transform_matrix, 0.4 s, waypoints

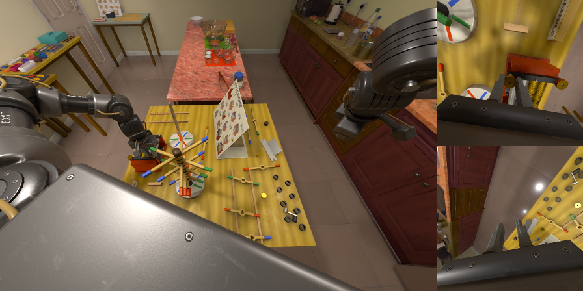R 547 -222 419, 41 -29 -86, -81 32 -49, 26. L 362 493 134, 0 0 -100, -33 94 0, 24. Base. Head 22 54. Camera 118 28 759, 55 22 -81, 37 -93 0
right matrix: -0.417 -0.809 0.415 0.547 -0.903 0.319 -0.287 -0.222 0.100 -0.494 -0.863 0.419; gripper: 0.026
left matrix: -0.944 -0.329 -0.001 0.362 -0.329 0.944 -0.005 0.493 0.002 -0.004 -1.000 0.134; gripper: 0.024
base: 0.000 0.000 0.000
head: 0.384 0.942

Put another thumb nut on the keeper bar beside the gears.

right matrix: -0.417 -0.809 0.415 0.547 -0.903 0.319 -0.287 -0.222 0.100 -0.495 -0.863 0.420
left matrix: -0.948 -0.318 -0.003 0.360 -0.318 0.948 0.003 0.494 0.002 0.004 -1.000 0.129; gripper: 0.000
head: 0.383 0.942
